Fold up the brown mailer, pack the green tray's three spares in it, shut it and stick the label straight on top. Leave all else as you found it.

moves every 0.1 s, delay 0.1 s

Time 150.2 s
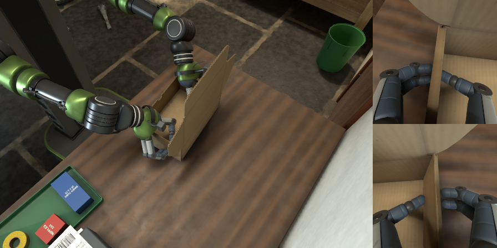C559 R492682336553579470450501414025t500476628i512519628m488518628e376629375 L521685384554580474452504412007t500513629i512489630m488489630e433629468

Rt500512495i500496499m500496499
Rt500513494i500495499m500495499
Lm500499500
Rt500513494i500495499m500495499
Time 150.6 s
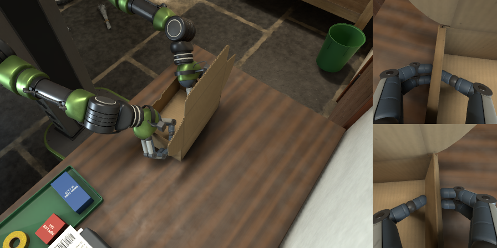C559 R492682336553579470450501414020t500479628i512516627m488516628e376629375 L521684384554580474452504412008t500514630i512489630m488489630e433629468

Rt500514493i500494498m500494498 Lt500499499
Rt500514493i500494498m500494498 Li500499500
Rt500515493i500493498m500493498 Lt500499500
Rt500515492
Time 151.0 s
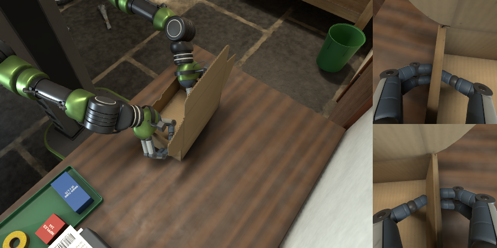C559 R491682336553579470449501414018t500480628i512515628m488515628e376629375 L521684384554580474452504412008t500514629i512489630m488488630e433629468

Rt500515491i500492497m500492497
Rt500516491i500491497m500491497
Rt500516490m500491496
hold
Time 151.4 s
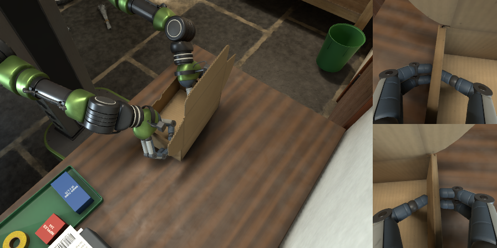C559 R491682336553579470449501414016t500482628i512514628m488514628e376629375 L521684384554580474452504412009t500514630i512488630m488488630e433629468

Rt500517490i500490496m500490496 Lt500498499
Rt500516490i500491496m500491496
Rt500507496i500496498m500496498
Rt500499500i500501500m500501500
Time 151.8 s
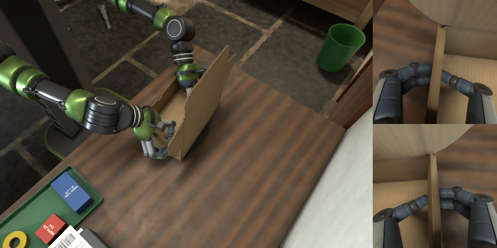C559 R491682335553579469449501414014t500482628i512514628m488514628e376629375 L521685384554580474452504412008t500514630i512488630m488488630e433629468

Rt500498500i500502500m500502500
Rt500498499i500503500m500503500
Rt500499499
hold
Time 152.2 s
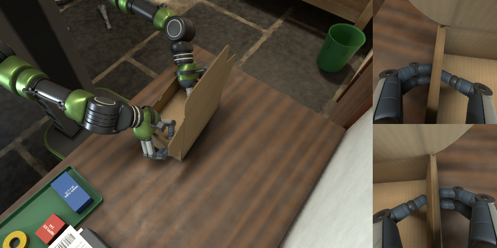C559 R491682335553579470449501414020t500478629i512516628m488515628e376629375 L521685384554580474452504412008t500514629i512488630m488488630e433629468

R500499500t500499501i500501503m500501503
Ri500498503m500498503 Lt500498499
Rm500497502
Ri500495500m500495500 Lt500498500
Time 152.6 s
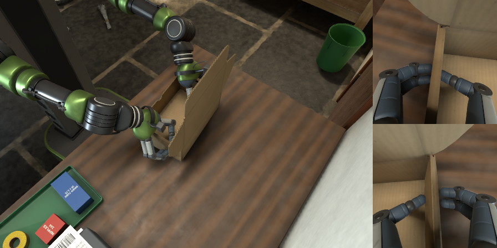C559 R491682335554579470449501414024t500476630i512517630m488517630e376629375 L521685384554580474452504412008t500513629i512488630m488488630e433629468

Ri500495500m500495500
Ri500495500m500495500 Lt500498500
Rt500503499i500499499m500499499
Rt500511494i500494496m500494496
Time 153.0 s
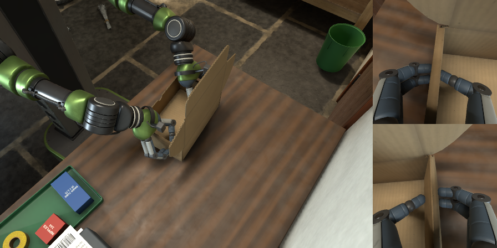C559 R491682335554579470449502414020t500475630i512512631m488512631e376629375 L521685384554580474452504412007t500513630i512488630m488488630e433629468

Rt500519489i500489493m500489493
Rt500520487i500487492m500486491
Rt500517490
Rt500517490i500486493m500486493 Lt500499499
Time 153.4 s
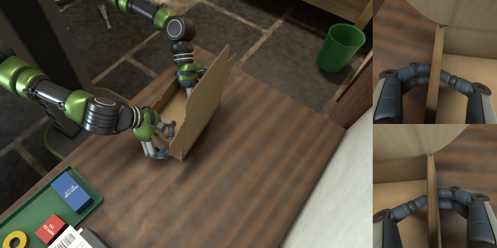C559 R491682335554579470449501414013t500481627i512511629m488511629e376629375 L521685384554580474452504412007t500512630i512488630m488488630e433629468

Rt500516490
hold
hold
R500502502
R500505502
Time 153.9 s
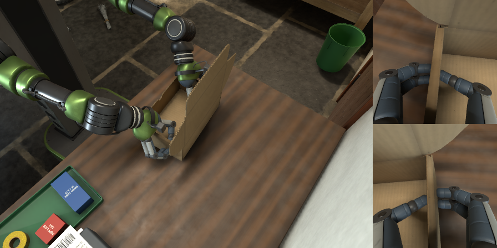C559 R491682335553579469449501414011t500481628i512510629m488510629e376629375 L521685385554580474452504412007t500513629i512488630m488488630e433629468

R499508502 Lt500500499
R499509501 Lt500500499
R499512501 Lt500500501
R499514501 Lt500500501
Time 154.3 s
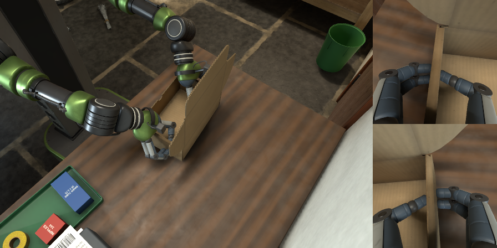C559 R491683335554579469449501414010t500482627i512509628m488509628e376629375 L521685385554580474452504412008t500513629i512488630m488488630e433629468

R499514502
hold
hold
Ri500490496
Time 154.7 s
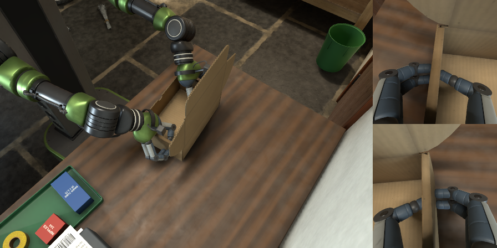C559 R491684334553579470449501414005t500486625i512507627m488507627e377629374 L521685385554580474452504412008t500513630i512488630m488488630e433629468

Lt500499499m500501500
hold
Rt500509495i500493497m500492497
Rt500503498i500497499m500497499
Rt500499500i500501500m500501500
Rt500498500i500502500m500502500
R499509503t500498500
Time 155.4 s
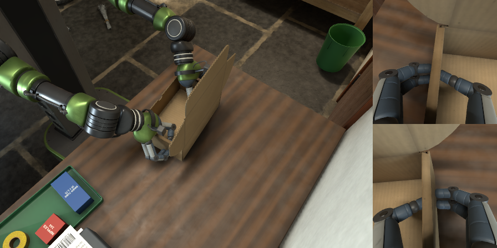C559 R491684334553580471449502414007t500485625i512508627m488508627e377629374 L521685385554580474452504412008t500513629i512488630m488488631e433629468

hold
Rt500499503i500501502m500501502 Lt500500499
Rt500506498i500496499m500496499 Lt500501500
Rt500513493i500491496m500490496 Lt500500501
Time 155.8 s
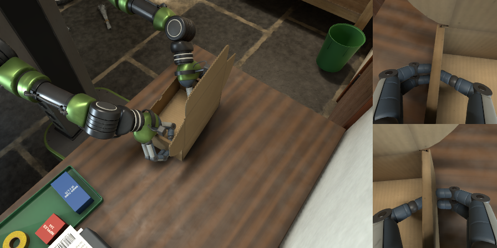C559 R491685335552581472450502413010t500483627i512510628m488510628e377629374 L521685385554580474452504412008t500513629i512488630m488488631e433629468

Rt500515490i500489494m500489494 Lt500499500
Rt500514492i500488494m500488494 Lt500499500
hold
Rm500488494
Ri500488494
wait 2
R500510502497500498500t500511494i500490495m500490495
R500511501497501498500t500508496i500492497m500492497
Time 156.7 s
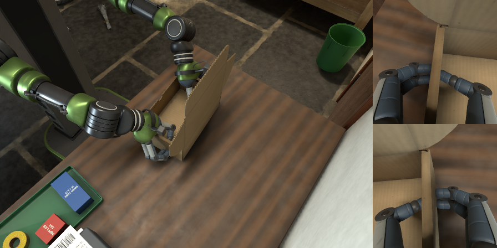C559 R491685335552581471450502414004t500487626i512508628m488508629e377629374 L521685385554580474452504412008t500513630i512488630m488488631e433629468

R499513501496501499500t500507497i500494498m500494498
R499515501496502499500t500506498i500495498m500495498
R499516501495503499500t500505498
R499518501494503499500t500504498i500496498m500496498
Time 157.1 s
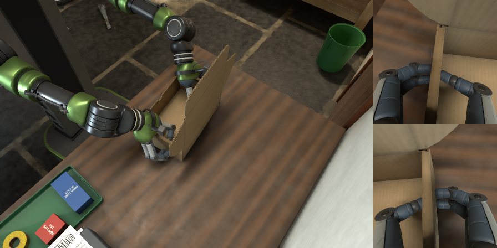C559 R491685334551581470449501414005t500486627i512508629m488508629e378628374 L521685385554580474452504412008t500513630i512488630m488488631e433629468

R499519501494504500500i500497499m500497499
R500521501493504500500
Rt500504499
Lm500500501
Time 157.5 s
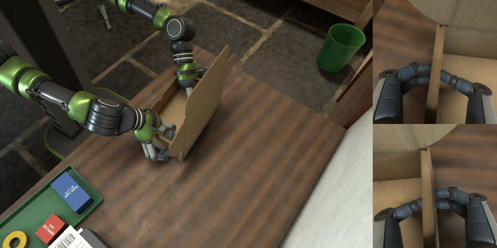C559 R491685334549581468448498415005t500485627i512507628m488507628e378628374 L521684385554580474452504412008t500513630i512488630m488488631e433629468

Ri500498500
hold
Rt500504499 Lm500500499
Lt500500499
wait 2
R500518501 L500504501t500502500i500498501m500498500
R500517501t500503499i500499499m500499499 L500503501t500505500i500495500m500495500
R500515501495503497500t500501500i500499500m500499500 L500502501
R500514501t500499500i500501500m500501500 L500500500t500504500i500496500m500496500
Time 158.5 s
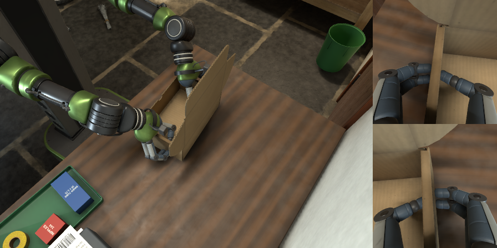C559 R491685334548581468448497415005t500485627i512507629m488507629e378628374 L521684385554580474452504412012t500515629i512486631m488486631e433629468

R500512501t500498500i500502500m500502500 L500498500t500503500i500496500m500497500
R500509501496502497500t500500499i500501500m500501500 L500496500t500504500i500496500m500496500
R501506502t500499500i500502500m500502500 L499494500t500504500i500496500m500496500
R501501502t500496500i500504500m500504500 L500493500t500504500i500496500m500496500
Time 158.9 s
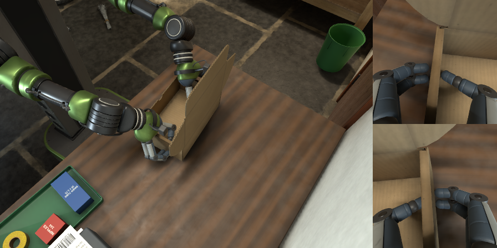C559 R491685334548582468447498415009t500483627i512508629m488508629e378629374 L521684385555579474452504412022t500520629i512481631m488481631e432629469

R501495503t500491501i500512501m500512501 L499492499500501502500t500504500i500496500m500496500
R502491504t500494502i500509502m500509502 L499492499500502505500t500504500i500496500m500496500
R501488505498500499500t500493502i500511502m500511502 L498491499500502507500t500504500i500496500m500495500
R500487505501499501500t500496501i500508501m500508501 L497492500500503508500i500497500
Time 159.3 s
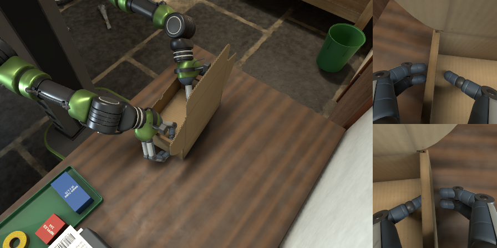C559 R491684334549581466447497415024t500476628i512517630m488517630e377629375 L521682384554580473451503413032t500525629i512476631m488476631e432629469

R500488504505498503500i500508500m500508500 Lm500498500
R500490503506498504500i500505500m500505500 L499496500
R500493501505498503500
R500496501 L500499500
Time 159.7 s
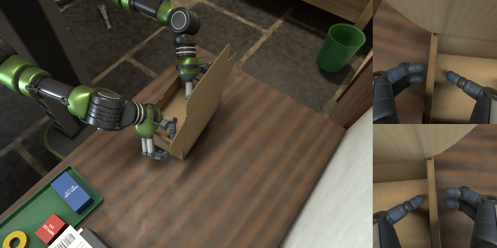C559 R492681336548582470448498414037t500472629i512526630m488526631e378629374 L520680384547583472449500414038t500528629i512473631m488473631e434629467

hold
R499499501501500500500
hold
R499500500
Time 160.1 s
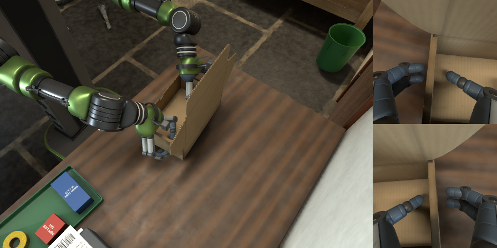C559 R492680336547584472449500414038t500472629i512527631m488527631e379628374 L520680384547584472449500414038t500528629i512473631m488473631e434629467

hold
R500497500e501496499 L499496500e501496499
R500490500e501490500 L499490500e501490499
R499480500e501481500 L499481500e501481499
R499472501e501475500 L499472501e501475499
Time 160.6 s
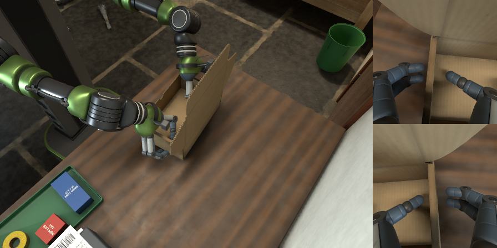C559 R492678336547584473449500414038t500472629i512527631m488527631e379628374 L520678384547584472449500414038t500528629i512473631m488473631e434628467

R499466501e500472500 L499466501e501471499
R499465501e501471500 L499465501e501471499
R499467500e501471500 L499467501e501471499
R499470500e501471500 L499470500e501471499
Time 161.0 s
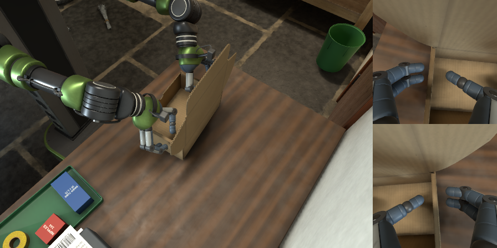C559 R492668336547584473449500414038t500472629i512527631m488527631e378620374 L520668384547584472449500414038t500528629i512473631m488473631e434620467

R499471500e501471500 L499471500e501471499
R500472501e501471500 L499472500e501471499
R499471501e501471500 L499471501e501471499
R499471501e501471500 L499471501e501471499
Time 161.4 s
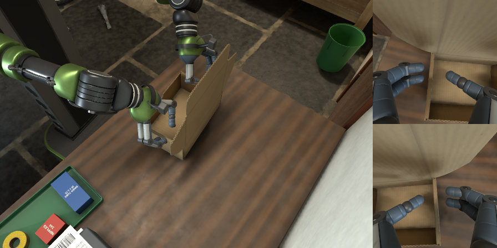C559 R492659336547584473449500414038t500472629i512527631m488527631e378611374 L520659384547584472449500414038t500528629i512473631m488473631e434611467

R499471500e501471500 L499471501e501471499
R499472500e501471499 L500472501e502471499
R499476500e501471499 L500476500e502471499
R500482500e501476499 L500482500e502476499
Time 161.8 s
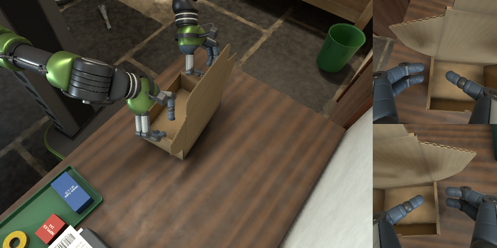C559 R492651336547584473449500414038t500472629i512527631m488527631e378602374 L520651384547584472449500414038t500528629i512473631m488473631e434602467

L499490500
hold
R499498501
hold
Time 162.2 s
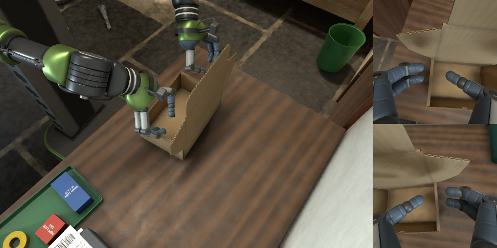C559 R492647336547584473449500414038t500472629i512527631m488527631e379596373 L520647384547584472449500414038t500528629i512473631m488473631e434596467

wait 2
Lt500505506i500495505m500495505
Lt500519514i500482513m500482513
Lt500535516i500465516m500466516
Lt500539510i500462510m500462510
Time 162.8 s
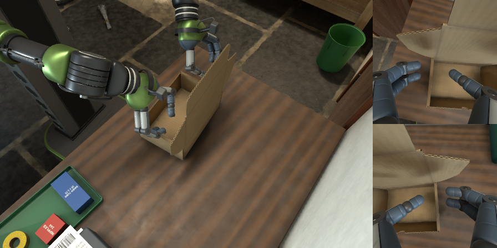C559 R492647336547584473449500414038t500472629i512527631m488527631e379596374 L520647384547584472449500414063t500541640i512461641m488461641e434596467

Lt500526503i500477503m500477503
Lt500513499i500487499m500487499
hold
hold
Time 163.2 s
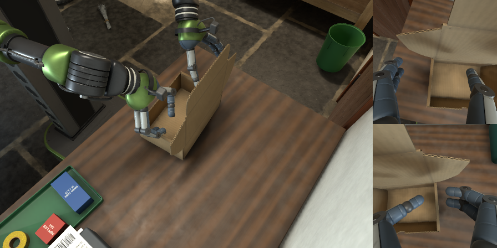C559 R492647336547584473449500414038t500472629i512527631m488527631e379596374 L520647384547584472449500414126t500574646i512428647m488428647e434596467

Rt500500501
Rt500495506i500505505m500505505
Rt500481515i500518514m500518514
Rt500465516i500535516m500535516
Rt500461509i500538510m500538510
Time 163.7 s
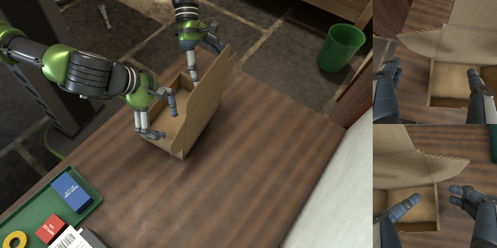C559 R492647336547584473449500414063t500459640i512539641m488539641e379596374 L520647384547584472449500414126t500575646i512426647m488426647e434596467

Rt500474502i500523503m500523503
Rt500487499i500513499m500513499
hold
hold
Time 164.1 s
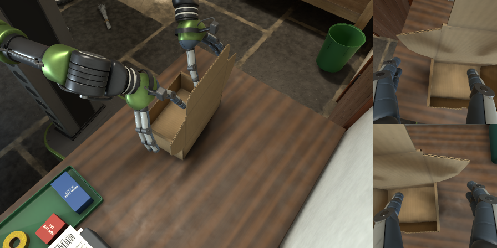C559 R492647336547584473449500414126t500426646i512572647m488572647e379596374 L520647384547584472449500414126t500575646i512426647m488426647e434596467

R493499493t500503500i500497500m500497500 L498495509501504497500t500497500i500503500m500503500
R486499485t500512500i500488500m500488500 L497490517502509494500t500488500i500512500m500512500
R476500476 L497485527503514490500i500512500
R470500471t500510499i500490499m500490499 L496483531503517488500t500490499i500511499m500510499
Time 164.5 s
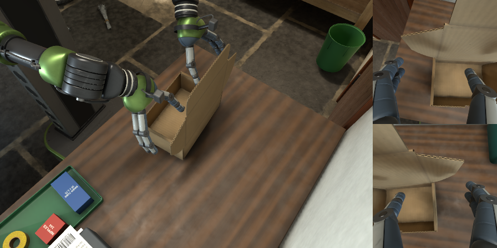C559 R490647333547584473449500414115t500433646i512565647m488565647e378596374 L520646387549582470445503417116t500567646i512434647m488434647e433596468

R464502470501501501500t500510499i500490499m500490499 L496482534503518487500t500490499i500511499m500510499
R459504471502502502500t500511500i500489500m500489500 L496481534503518487500t500489500i500511500m500511500
R455506474504503503500t500512500i500488500m500488500 L496481534504518486500t500488500i500513500m500512500
R453508477505503504500t500512500i500487500m500488500 L496481534504518486500t500488500i500513500m500512500
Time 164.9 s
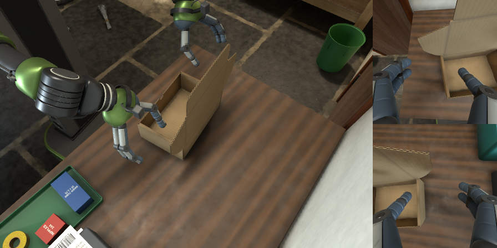C559 R479648324546585473448501414090t500446646i512553647m488553647e375596375 L519640397553576463431514429089t500554646i512448646m488447647e427596472

R450510479506503505500t500511500i500489500m500489500 L496481534504519486500t500489500i500512500m500512500
R449510480506504505500t500504500i500497500m500497500 L496481535504519487500t500488500i500512500m500512500
R449510481506504505500t500502500i500497500m500497500 L497481535503519487500t500488500i500512500m500512500
R448511481506504505500t500503500i500497500m500498500 L496481534503518487500t500488500i500512500m500512500
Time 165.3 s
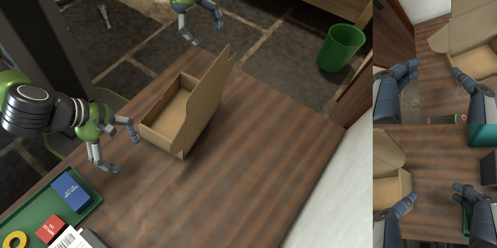C559 R464651318541588477445504416069t500456646i512542647m488542647e371596377 L518634407556570455421527445060t500540646i512463646m488462647e422596474

R448511481506504505500t500507500i500494500m500494500 L497483531503516488500t500499500i500501500m500501500
R448511481506504505500t500502500i500498500m500498500 L497485526503514490500t500491498i500507499m500507499
R448511481506504505500i500501500 L497490518502509493500t500496500i500503500m500504500
R449511481506504505500t500498500m500501500 Lt500495500i500504500m500505500
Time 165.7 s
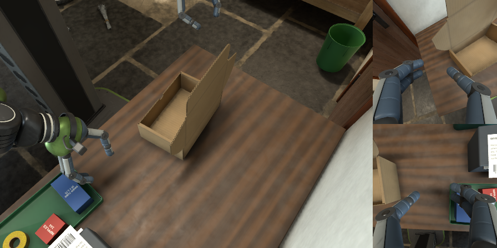C559 R448655312536591482442507419061t500461646i512538647m488539647e370596379 L518629416555564447417538460042t500530645i512471646m488470646e418596474

R450510482506504505500m500501500 L499498504501502498500t500494499i500504499m500505499
R453510483505504504500 Lt500483495i500513497m500513497
R460508486505503504500 Lt500497500i500502500m500503500
R468506489 Lt500505502i500497502m500497502
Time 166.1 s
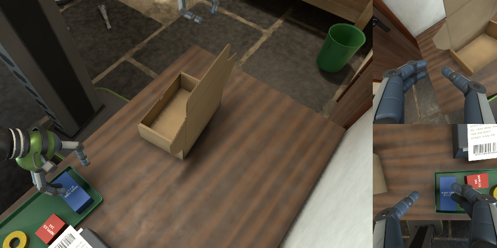C559 R432658306531594486438509422063t500459646i512540647m488539647e370596379 L517628418555563446417541463022t500518643i512480645m488479645e418596474

R480503493502501502500 L499499501i500494502m500494502
R489502496501501502500 Lt500505501
hold
hold
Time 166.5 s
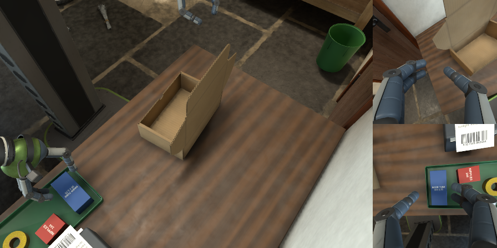C559 R426660304529595488437510423064t500459646i512540647m488539647e371596378 L517628418555564446417541463035t500526645i512475647m488475647e418596474

hold
hold
R499509500
R498519500
R498531499
